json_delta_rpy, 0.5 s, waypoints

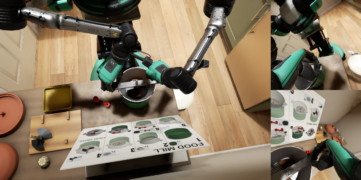R 450 -65 141, 1 0 -100, 55 -84 0, 20, tips 14 28 125, 24 63 126, 6 63 125, -10 40 66, -21 39 60. L 465 114 140, 1 2 -100, 95 30 1, 20, tips 15 -30 124, 23 -64 125, 6 -65 125, -10 -40 64, -22 -39 58. Base. Camera 736 -51 800, -35 9 -93, 24 97 0

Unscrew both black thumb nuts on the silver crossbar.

{"right": {"position": {"x": 0.8, "y": -0.5, "z": 0.1}, "rotation": {"roll": -0.4, "pitch": 0.3, "yaw": 34.8}, "grip": 0.02, "thumb": {"thumb_x": 3.0, "thumb_y": 22.4, "thumb_z": -7.2}, "index": {"index_x": -1.2, "index_y": -10.4, "index_z": -3.5}, "middle": {"middle_x": -1.0, "middle_y": -9.2, "middle_z": -3.3}, "ring": {"ring_x": 0.1, "ring_y": -0.1, "ring_z": -4.7}, "little": {"little_x": 1.4, "little_y": 0.1, "little_z": -5.3}}, "left": {"position": {"x": -1.0, "y": -0.4, "z": 0.0}, "rotation": {"roll": 0.1, "pitch": -0.1, "yaw": 35.3}, "grip": 0.03, "thumb": {"thumb_x": 1.6, "thumb_y": -16.4, "thumb_z": -4.8}, "index": {"index_x": -1.2, "index_y": 6.0, "index_z": -1.3}, "middle": {"middle_x": -0.6, "middle_y": 7.6, "middle_z": -2.5}, "ring": {"ring_x": 0.1, "ring_y": 0.0, "ring_z": -5.4}, "little": {"little_x": 0.8, "little_y": -0.5, "little_z": -4.0}}, "base": {"forward": -0.1, "left": 0.0, "turn_left": 0.0}}
